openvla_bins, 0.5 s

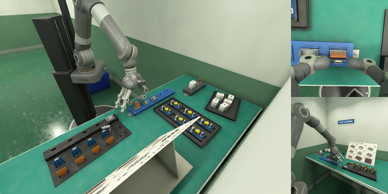R -53 29 772, 13 89 43, -78 36 -52, 32, tips 0 -30 158, 30 112 167, 0 26 161, -30 116 164. Base. Camera 564, 0 -80 -61

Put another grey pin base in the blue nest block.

98 126 89 153 129 150 76 128 124 128 128 133 124 128 133 127 128 131 126 128 128 128
